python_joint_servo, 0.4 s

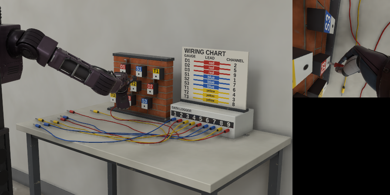R joints 38 49 -42 77 61 -55 154, 605 -299 67, 78 50 -38, -20 -38 -90, 3, tips 13 28 104, 13 50 105, 6 38 53, -8 36 47, -18 35 43. Torso joints 719. Base. Camera -1294 -1157 561, 91 35 -22, 36 -93 0
arm.servo_j([0.664, 0.848, -0.728, 1.339, 1.060, -0.955, 2.684])
arm.gripper.move(0.003)
arm.move_thumb(0.013, 0.028, 0.104)
arm.move_index(0.013, 0.050, 0.105)
arm.move_middle(0.006, 0.038, 0.053)
arm.move_ring(-0.008, 0.036, 0.047)
arm.move_little(-0.018, 0.035, 0.043)
torso.move(0.719)
base.move(0.000, 0.000, 0.000)

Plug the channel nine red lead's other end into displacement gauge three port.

arm.servo_j([0.703, 0.813, -0.729, 1.255, 1.078, -0.958, 2.628])
arm.gripper.move(0.000)
arm.move_thumb(0.016, 0.042, 0.099)
arm.move_index(0.015, 0.036, 0.100)
arm.move_little(-0.018, 0.035, 0.044)
